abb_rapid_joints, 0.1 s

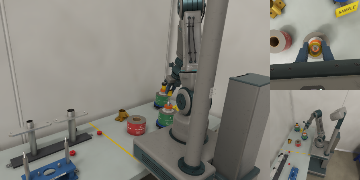R joints 18 14 -25 134 58 22 96, 415 -236 243, 40 -6 -91, -17 -99 -1, 30. Torso joints 609. Base. Camera -399 641 654, 76 -57 -33, -59 -81 4
MoveAbsJ [17.6,14.4,-24.7,133.8,58.0,21.7,96.5], vmax, fine, tool0;
g_MoveTo 30.2;
Set_torso [608.9];
Set_base [0.0,0.0,0.0];

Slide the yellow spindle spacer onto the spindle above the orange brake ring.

MoveAbsJ [18.8,15.0,-23.5,134.4,60.6,21.0,93.7], vmax, fine, tool0;
g_MoveTo 14.9;
Set_base [-0.1,0.0,0.0];
